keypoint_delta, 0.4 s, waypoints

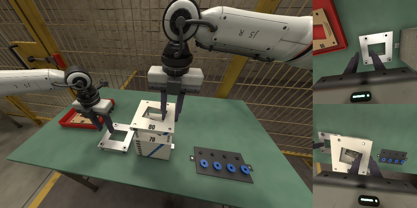R 47 269 244, 1 100 0, 99 -1 -17, 31. L -235 405 290, 0 100 0, 99 0 -16, 46. Base. Head 1 41. Camera 472, 0 65 76, 100 0 0

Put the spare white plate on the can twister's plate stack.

R500508499516501498484501503 L500500501500499499500499499 B500500500
